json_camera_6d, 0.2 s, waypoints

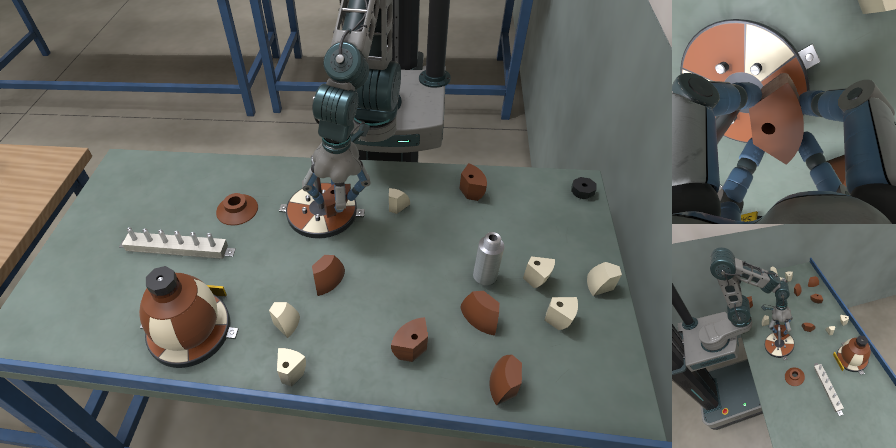R 4 -65 1197, 2 62 78, 11 78 -62, 52, tips 0 -41 157, 30 0 156, 0 30 157, -40 0 157. Base. Camera 1785, -9 -66 -74
{"arm": {"position": [0.004, -0.065, 1.197], "rotation": [0.994, -0.097, 0.055, 0.111, 0.775, -0.622], "gripper": 0.052, "thumb": [0.000, -0.041, 0.157], "index": [0.030, 0.000, 0.156], "middle": [0.000, 0.030, 0.157], "ring": [-0.040, 0.000, 0.157]}, "base": [0.000, 0.000, 0.000]}

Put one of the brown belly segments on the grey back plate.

{"arm": {"position": [0.001, -0.061, 1.205], "rotation": [0.994, -0.098, 0.056, 0.111, 0.770, -0.628], "gripper": 0.037, "thumb": [0.000, -0.026, 0.152], "index": [0.011, 0.000, 0.148], "middle": [0.000, 0.010, 0.148], "ring": [-0.016, 0.000, 0.149]}, "base": [0.000, 0.000, 0.000]}
